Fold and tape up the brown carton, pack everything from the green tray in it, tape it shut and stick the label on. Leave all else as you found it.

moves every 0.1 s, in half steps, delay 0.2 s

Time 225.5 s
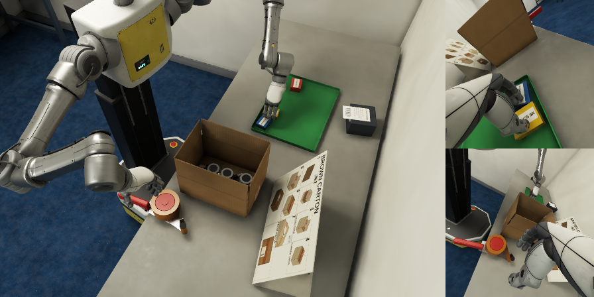C553 R440726378488598487567517572060t512513634i525589635m506589636r489589631e356704387 L555791522503600507533493594042t514477634i524417634m507420635r489422631e552680605

Lt500490497
Lt500494498i500508500m500503500
L505528524t499497500
L505510524t499499500m500501500
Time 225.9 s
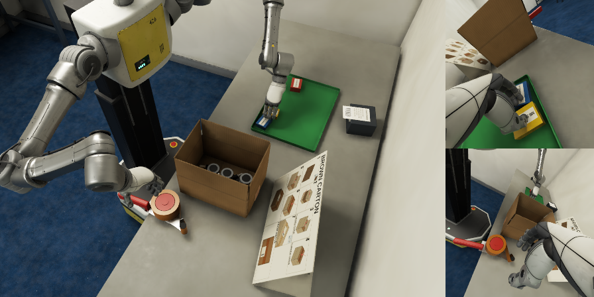C553 R440726378488598487567517572060t512513634i525589635m506589636r489589631e356704387 L555791522503600507533493594030t516466632i524417634m507422634r489422631e552680605

L504484522t498513503i500506501m500499501
L504450511507506496500i500506501m500499501
L496416493504512497500e498444502
L484400471502522498500i500499500
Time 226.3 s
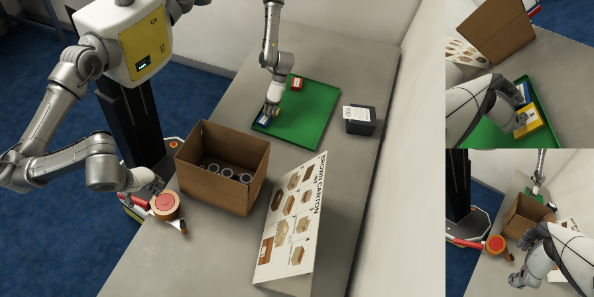C553 R441726378488598487567517572060t512513634i525589635m506589636r489589631e356704387 L556790525503599510533490594027t516466632i524423634m507423634r489422631e551679606

L473396448502532500500i500499500
L465402429502538502500
L461412416500542502500
L457420409500546500500
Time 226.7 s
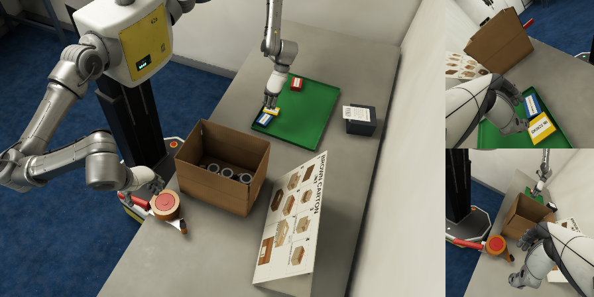C553 R440726378488598487567518572060t512513634i525589635m506589636r489589631e355704387 L554770519506599510547488588038t514476634i524423635m507422635r489422631e551668605

L453426407500548500500e527484401
L449432406500550502500e523482393
L449436406500550502500
L449442408500550500500
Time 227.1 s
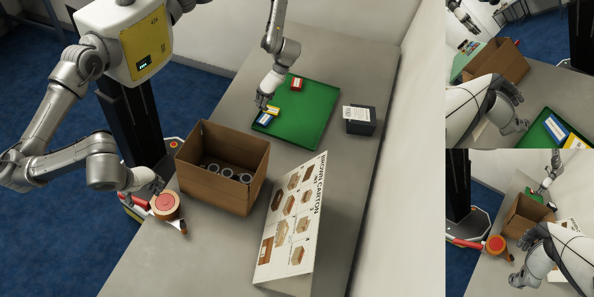C553 R441726378488598487567518572060t512513634i525589635m506589636r489589631e355704387 L546755502509599508570488570038t514476634i524422635m507422635r489422631e556664589

L447446409500548500500
L445446407500548500500e497494374
L443448407500548500500e486488370
L440452406500548500500e478496368
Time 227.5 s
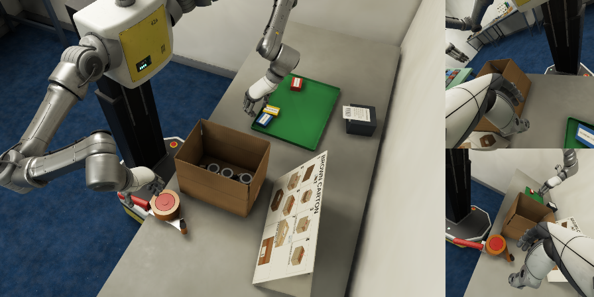C553 R440726378488598487567518572060t512513634i525589635m506589636r489589631e355704387 L534740478512599504593488535038t514476634i524422635m507422635r489422631e559662565

L438456404500546500500e467500368
L436462405500542500500e458502370
L434466405498540500500e445500370
L430476406498536500500e436506374
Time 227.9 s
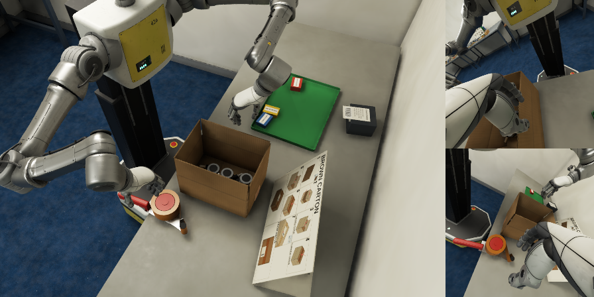C553 R440726378488598487567518572060t512513634i525589635m506589636r489589631e355704387 L521729456512599500599488499038t514476634i524422635m507422635r489422631e554660536

L428488406500530500500e424510376
L428508406498518500500e420518385
L434528415498506498500e424526407
L462522451e453522446
